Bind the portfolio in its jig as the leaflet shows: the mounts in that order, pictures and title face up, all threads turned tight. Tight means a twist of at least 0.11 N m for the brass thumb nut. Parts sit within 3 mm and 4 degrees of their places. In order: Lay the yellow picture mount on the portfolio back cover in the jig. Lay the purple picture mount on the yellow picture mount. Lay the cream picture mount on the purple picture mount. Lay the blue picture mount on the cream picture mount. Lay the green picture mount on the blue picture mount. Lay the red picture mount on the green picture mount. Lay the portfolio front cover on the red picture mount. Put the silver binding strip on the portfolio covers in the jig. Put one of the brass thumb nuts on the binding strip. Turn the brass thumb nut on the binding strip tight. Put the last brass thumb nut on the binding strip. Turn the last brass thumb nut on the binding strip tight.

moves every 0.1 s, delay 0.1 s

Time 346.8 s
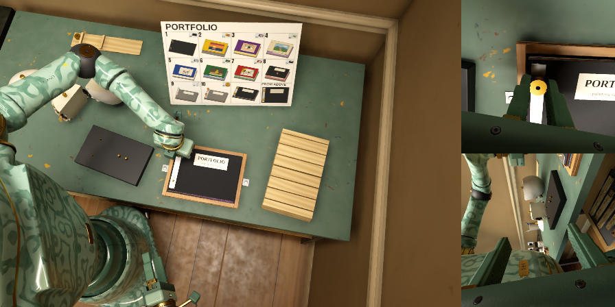C573 R444780260469517594521597490073e442731150 L457805340500600501589500454020e402732384

L499500501500557501500
L499500501500556501500
L499500501500557501500
L499500501500557501500
L499500501500556501500
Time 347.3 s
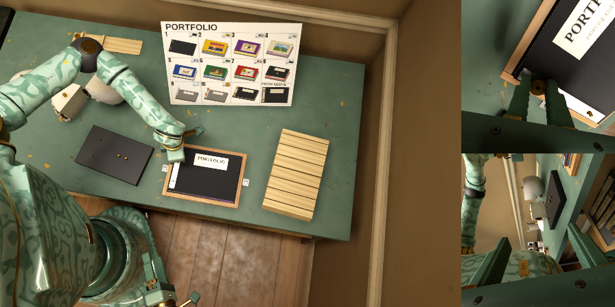C573 R444780260469517594521597490073e442731150 L457805340500600501506501400020e405725384

L499500501500557501500
L499500501500557501500e508484498
L499499501500556501500
L499499502500557501500
L499499502500558501500
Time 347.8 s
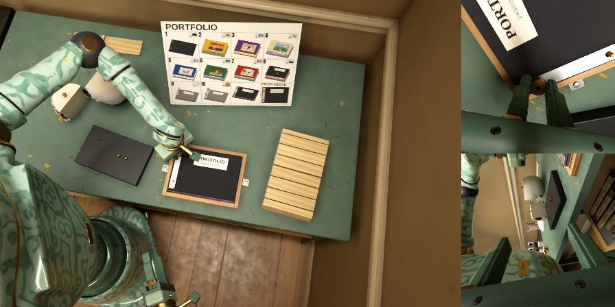C573 R444780260469517594521597490073e442731150 L457805340500600500418500443020e408718384

L499499502500558501500
L500499502500557501500
L500499502501557501500
L500499502501556500500
L500499502501557500500
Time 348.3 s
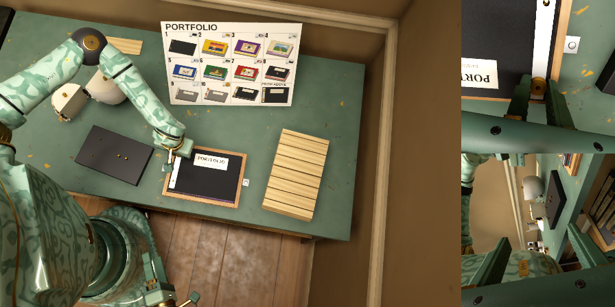C573 R444780260469517594521597490073e442731150 L457805340500600500409500542020e411712382

L500499502500557501500
L500499502500557501500
L500499501500558500500
L501499501500556500500
L501499501500553500510
